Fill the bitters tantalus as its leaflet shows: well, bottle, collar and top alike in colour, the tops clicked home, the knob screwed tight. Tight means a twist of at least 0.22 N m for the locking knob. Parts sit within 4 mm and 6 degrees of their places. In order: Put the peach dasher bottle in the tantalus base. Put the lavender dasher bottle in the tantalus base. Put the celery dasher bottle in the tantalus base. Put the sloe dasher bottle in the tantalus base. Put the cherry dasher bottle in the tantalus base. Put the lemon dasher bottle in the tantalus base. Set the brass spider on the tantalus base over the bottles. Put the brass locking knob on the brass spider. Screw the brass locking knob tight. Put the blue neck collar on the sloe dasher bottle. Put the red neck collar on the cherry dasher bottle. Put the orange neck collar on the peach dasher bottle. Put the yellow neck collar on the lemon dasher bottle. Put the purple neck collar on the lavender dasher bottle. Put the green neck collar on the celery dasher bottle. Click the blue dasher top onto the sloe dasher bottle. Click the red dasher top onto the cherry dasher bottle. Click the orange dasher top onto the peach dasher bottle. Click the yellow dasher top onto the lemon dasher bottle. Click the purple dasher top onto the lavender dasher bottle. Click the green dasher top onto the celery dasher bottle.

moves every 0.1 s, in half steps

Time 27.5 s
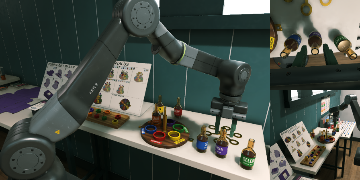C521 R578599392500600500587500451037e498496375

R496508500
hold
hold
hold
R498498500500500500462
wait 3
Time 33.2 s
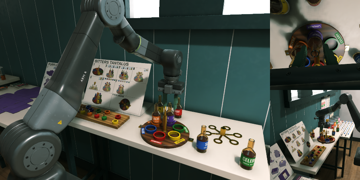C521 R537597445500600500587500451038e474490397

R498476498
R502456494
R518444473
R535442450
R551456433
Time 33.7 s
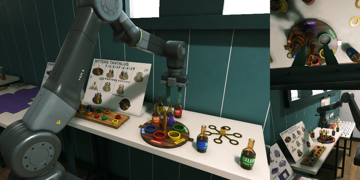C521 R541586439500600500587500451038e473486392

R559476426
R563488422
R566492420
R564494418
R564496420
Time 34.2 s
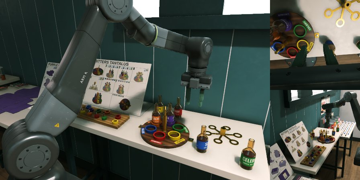C521 R559582418499600501587501451038e481487383

R563496422
R561498422
R562496420
R564496420
R564500420
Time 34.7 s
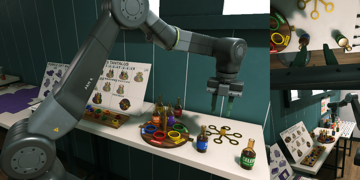C521 R577581397499600501587501451038e492491375

R563502422
R559506426
R553512433
R537520450
R522526467
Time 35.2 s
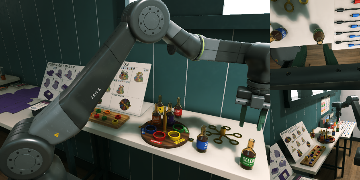C521 R592585379499600501587501451038e504499368

R509522485
R502512494
hold
hold
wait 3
R496498502
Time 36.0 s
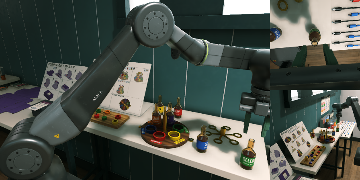C521 R594588377500600500587501451038e506501368

hold
hold
hold
R496518500
R496538500
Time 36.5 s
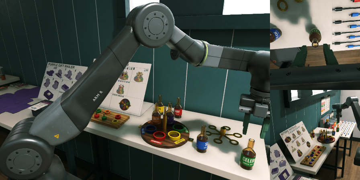C521 R593591377500600500587501451038e506502368

R496548500
R498544500
R498532498
R498520498
R496508500
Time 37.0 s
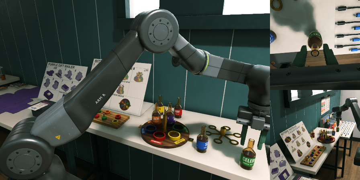C521 R594601377499600500587501451038e509505369

R496500500
hold
hold
R498498500500500498462
hold
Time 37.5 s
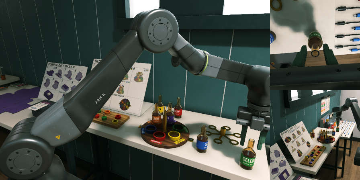C521 R594601377500600500587500451038e509505369

hold
hold
hold
hold
R496494500
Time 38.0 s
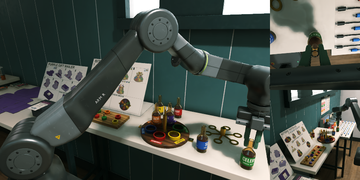C521 R593601377500600500587500451017e509505369

R494478504
R489458513
R476444534
R462442558
R451446573
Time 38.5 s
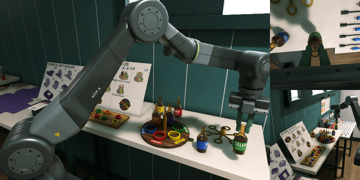C521 R588589386500600500587500451017e503499371

R449454577
R447460577
R443464576
R437470576
R433478574
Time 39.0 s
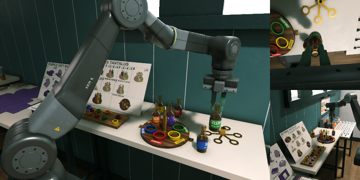C521 R572580407501600500587500451017e490491379

R427486569
R423492567
R419498565
R422504563
R426516555
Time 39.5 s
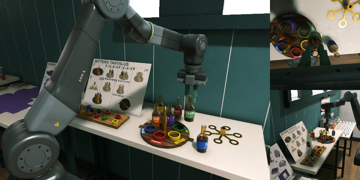C521 R552580425501600500587500451017e478485384

R437526548
R460536529
R483538511
R494528502
R498514500
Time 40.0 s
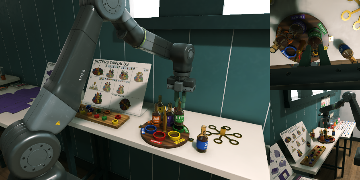C521 R545589431500600500587500451017e475486389

hold
R498500498
hold
hold
R496508500
R496520500
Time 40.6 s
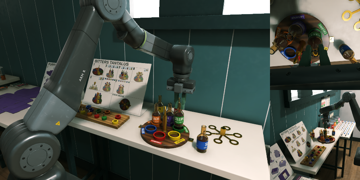C521 R545591431500600500587500451017e476486389

R498524500
R498520500
R498516498
R498514500
hold
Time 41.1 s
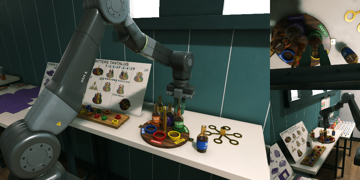C521 R545597431500600500587500451017e477488391

hold
R498498498
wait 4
R498498498
hold
hold
R498498500500500500521
hold
hold
hold
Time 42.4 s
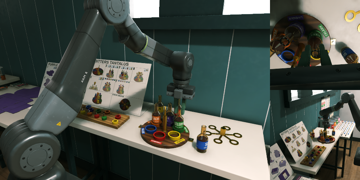C521 R545597431500600500587500451031e478488391

hold
hold
R498486498
R498464498
R505446480
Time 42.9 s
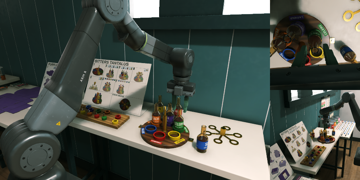C521 R545592431500600500587500451038e477487390

R519442451
R535454428
R544472413
R546488409
R546498413
